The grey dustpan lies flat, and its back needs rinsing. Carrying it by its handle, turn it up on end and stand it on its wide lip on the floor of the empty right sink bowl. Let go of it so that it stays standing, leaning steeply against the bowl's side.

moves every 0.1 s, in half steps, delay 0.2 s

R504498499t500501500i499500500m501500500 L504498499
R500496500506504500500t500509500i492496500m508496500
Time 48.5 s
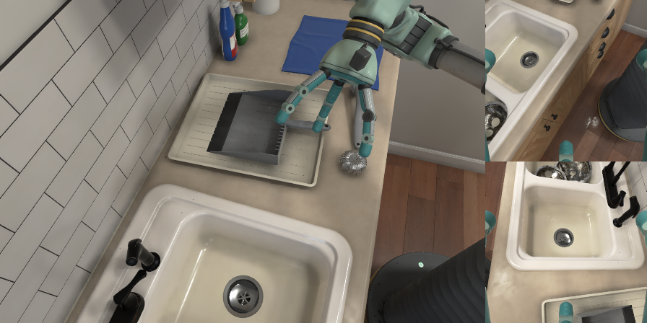C557 R526614339461565435425518564142t500418647i571541647m429541647e584625413 L571620226473564572579473554142t500582647i571459647m429459647e635630164

R493494502516510496500t500512500i490494500m510494500
R483498509529518494500t500511500i491494500m509494500
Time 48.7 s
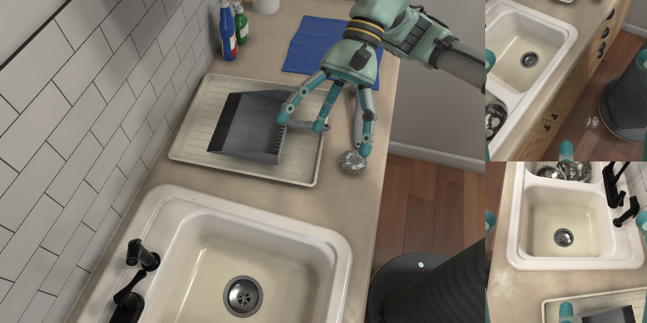C557 R526614339461566436425518564141t500421647i568539647m432539647e584624413 L571620226473564572579473554142t500582647i571459647m429459647e635630164

R475506520540530491500t500507499i491495499m509495499
R475528536551540490500t500506500i491495500m509495500
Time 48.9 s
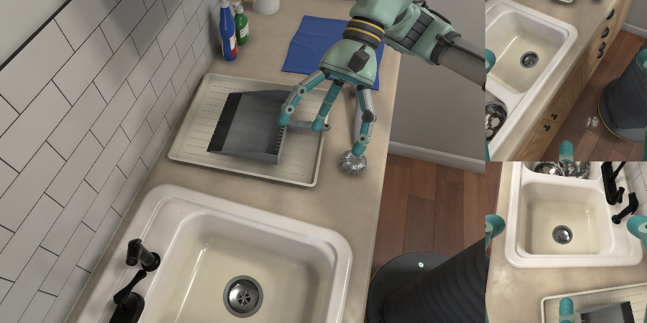C557 R524614339460570441428515568124t500430647i561535647m439535647e585617415 L571620226473564572579473554142t500582647i571459647m429459647e635630164

R476554553559550490500t500505500i491495500m509495500
R487584567559554492500t500506500i490494500m510494500
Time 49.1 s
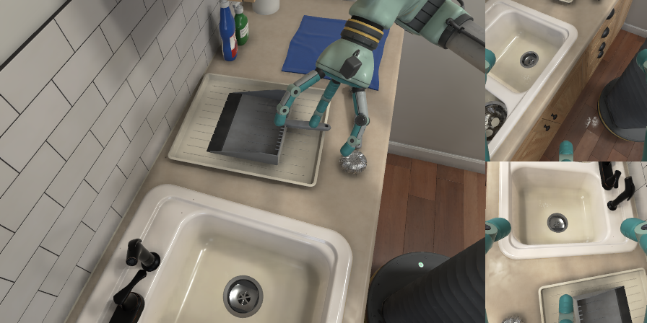C557 R521616342457578455435508576112t500434647i555532647m445532647e588602416 L571620226473564572579473554142t500582647i571459647m429459647e635630164

R496604578553554497500t500507500i490494500m510494500
R506618585541550502500t500508500i496498500m504498500
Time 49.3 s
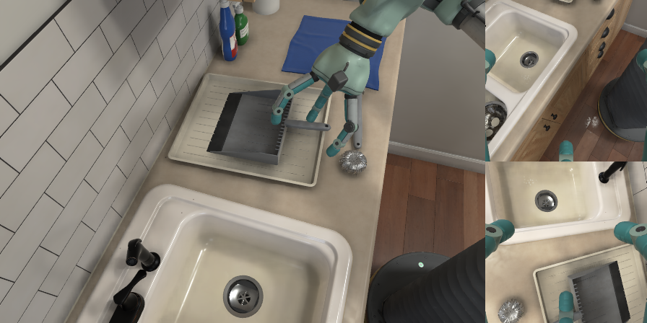C557 R520622347454585475447496585102t500438647i549529647m451529647e590591415 L571620226473564572579473554142t500582647i571459647m429459647e635630164

R516622588532546505500t500508500i496498500m504498500
R525618586523542507500t500508500e516524515
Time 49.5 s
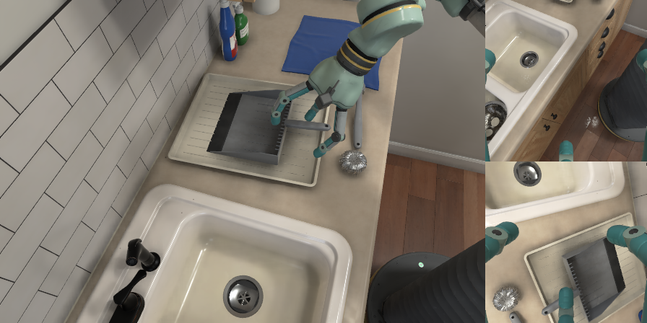C557 R519631354452587493459485590091t500442647i545526647m455526647e590589414 L571620226473564572579472554142t500582647i571459647m429459647e635630164

R532612584517538507500t500501500i494496499m506496499e525502514 L504496501
R536606583510536507500t500498500i500499500m500499500
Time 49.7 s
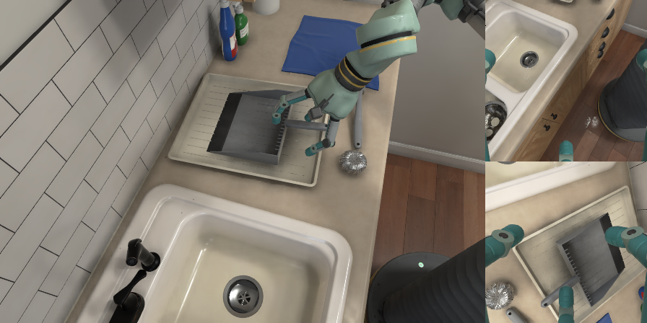C557 R520641361450587505470478593086t500448647i543525647m457525647e591592416 L571620226473564572579472554142t500582647i571459647m429459647e635630164

R541608587506536508500t500502500i497498500m503498500
R545610595499538510500t500515498i485492497m515492497
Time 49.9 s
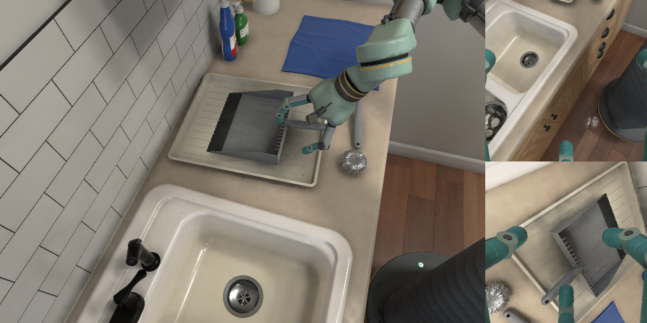C557 R522649368449585513480474595082t500447647i541523646m459523646e594590417 L571620226473564572579473554142t500582647i571459647m429459647e635630164

R551608603492538512500t500504500i501501500m499501500
R558596609483540514500
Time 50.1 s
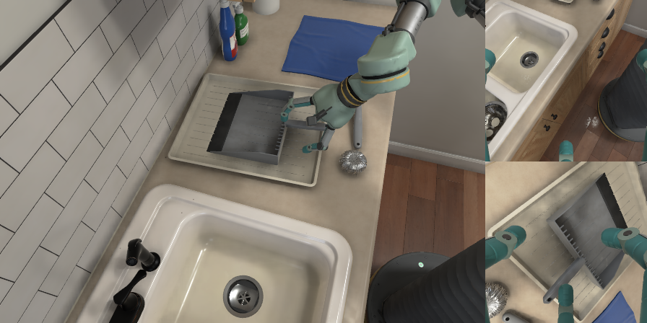C557 R525658375449584518490473596073t500452646i537521646m463521646e597589418 L571620226473564572579473554142t500582647i571459647m429459647e635630164

R564572610471542514500e583480522
R564546602465542513500
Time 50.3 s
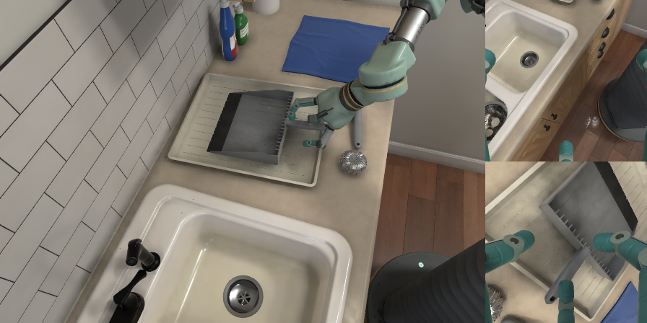C557 R528666384447582521501476597074t500453647i538522646m462522646e602587419 L571620226473564572579472554142t500582647i571459647m429459647e635630164

R554516585464536510500
R543498560469528507500
